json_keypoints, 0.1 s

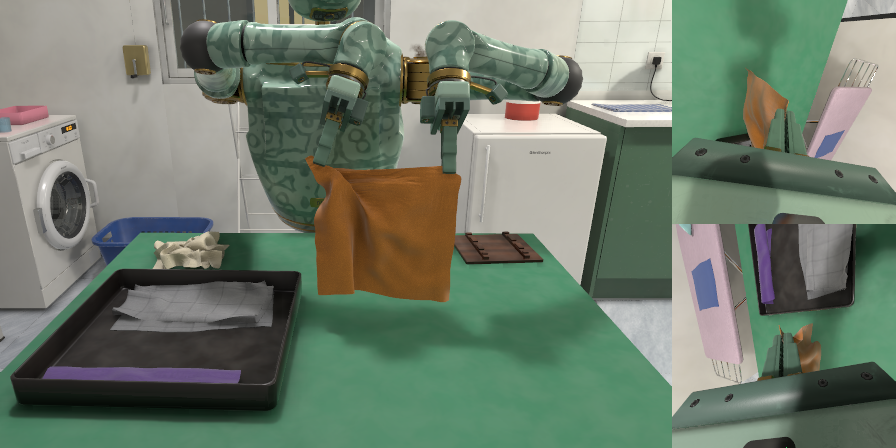R 544 38 281, 50 -28 -82, -87 -15 -47, 2. L 548 243 271, 51 -1 -86, 86 0 51, 2. Base. Camera 1358 122 479, -93 -7 -36, -7 100 -1
{"right": {"points": [484.3, 71.7, 379.6, 553.5, 39.9, 286.1, 534.2, 36.5, 275.7]}, "left": {"points": [486.4, 243.5, 374.0, 557.3, 242.6, 276.6, 538.3, 242.5, 265.2]}, "base": [0.0, 0.0, 0.000]}

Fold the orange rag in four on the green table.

{"right": {"points": [500.9, 71.4, 373.0, 571.0, 39.8, 280.3, 553.2, 36.5, 270.3]}, "left": {"points": [502.3, 243.6, 368.3, 573.7, 243.3, 271.3, 556.7, 243.3, 260.9]}, "base": [-0.1, 0.0, 0.000]}
